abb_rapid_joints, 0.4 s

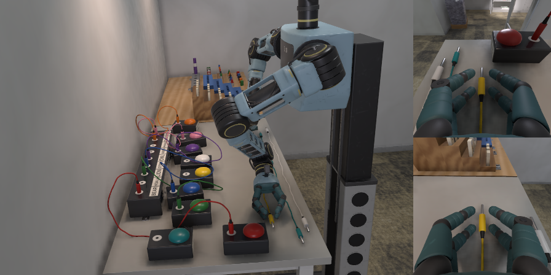R joints 52 76 -125 110 14 -90 -103, 209 -551 28, 3 -85 -53, -100 -4 0, 22, tips 19 -19 131, 19 19 131, -19 20 131, -19 -19 131. L joints 67 -1 -140 98 80 -101 -64, 207 203 28, 0 85 -53, 100 0 0, 22, tips 19 19 131, 19 -19 131, -19 -19 131, -19 19 131. Torso joints 841. Base. Camera 355 1197 705, 3 -92 -38, -100 0 -8
T_ROB_R: MoveAbsJ [52.3,75.9,-124.7,109.8,14.5,-89.5,-103.0], vmax, fine, tool0;
T_ROB_R: g_MoveTo 21.5;
T_ROB_R: Set_thumb [18.6,-18.8,131.2];
T_ROB_R: Set_index [18.6,18.9,131.3];
T_ROB_R: Set_middle [-18.6,19.6,131.4];
T_ROB_R: Set_ring [-18.6,-19.2,131.1];
T_ROB_L: MoveAbsJ [67.2,-1.3,-140.2,98.1,80.5,-101.3,-63.7], vmax, fine, tool0;
T_ROB_L: g_MoveTo 22.2;
T_ROB_L: Set_thumb [18.6,19.1,131.2];
T_ROB_L: Set_index [18.6,-19.4,131.1];
T_ROB_L: Set_middle [-18.6,-19.5,131.1];
T_ROB_L: Set_ring [-18.6,19.1,130.8];
Set_torso [840.8];
Set_base [0.0,0.0,0.0];

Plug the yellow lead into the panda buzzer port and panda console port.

T_ROB_R: MoveAbsJ [52.3,75.9,-124.6,109.8,14.6,-89.4,-103.0], vmax, fine, tool0;
T_ROB_R: g_MoveTo 10.0;
T_ROB_R: Set_thumb [18.6,-13.8,131.2];
T_ROB_R: Set_index [18.6,12.9,131.3];
T_ROB_R: Set_middle [-18.6,13.6,131.4];
T_ROB_R: Set_ring [-18.6,-14.2,131.1];
T_ROB_L: MoveAbsJ [67.2,-1.3,-140.2,98.2,80.4,-101.2,-63.7], vmax, fine, tool0;
T_ROB_L: g_MoveTo 11.8;
T_ROB_L: Set_thumb [18.6,14.1,131.2];
T_ROB_L: Set_index [18.6,-14.3,131.1];
T_ROB_L: Set_middle [-18.6,-14.4,131.1];
T_ROB_L: Set_ring [-18.6,15.1,130.8];
Set_base [-0.1,-0.1,0.0];
